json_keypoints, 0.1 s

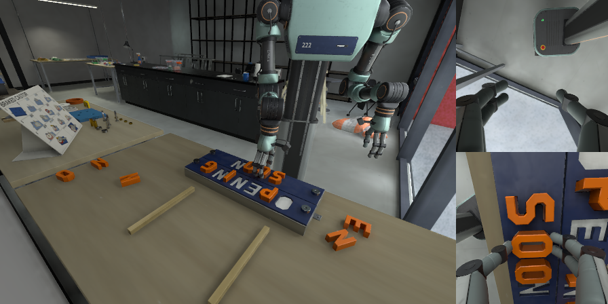R 436 -207 64, 2 -1 -100, 88 -47 2, 58, tips 0 -38 145, 12 36 146, -12 38 146. L 262 230 105, 0 0 -100, -99 10 0, 77, tips 0 48 145, 12 -46 147, -12 -46 146. Base. Camera 1105 -261 479, -88 -11 -46, -14 99 3
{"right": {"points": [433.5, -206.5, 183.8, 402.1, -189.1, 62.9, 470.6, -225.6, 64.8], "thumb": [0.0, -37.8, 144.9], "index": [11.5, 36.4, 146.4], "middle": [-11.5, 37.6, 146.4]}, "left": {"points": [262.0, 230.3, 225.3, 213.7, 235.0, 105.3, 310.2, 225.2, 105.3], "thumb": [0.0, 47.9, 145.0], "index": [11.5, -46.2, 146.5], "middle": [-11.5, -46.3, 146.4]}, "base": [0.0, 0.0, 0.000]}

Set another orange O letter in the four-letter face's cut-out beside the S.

{"right": {"points": [434.2, -206.5, 182.8, 401.2, -188.7, 62.3, 470.5, -225.7, 63.4], "thumb": [0.0, -39.3, 145.0], "index": [11.5, 38.0, 146.4], "middle": [-11.5, 39.2, 146.4]}, "left": {"points": [262.8, 229.9, 225.5, 214.1, 234.8, 105.6, 311.2, 224.9, 105.5], "thumb": [0.0, 48.5, 145.0], "index": [11.5, -47.3, 146.4], "middle": [-11.5, -46.6, 146.4]}, "base": [0.1, 0.0, 0.000]}
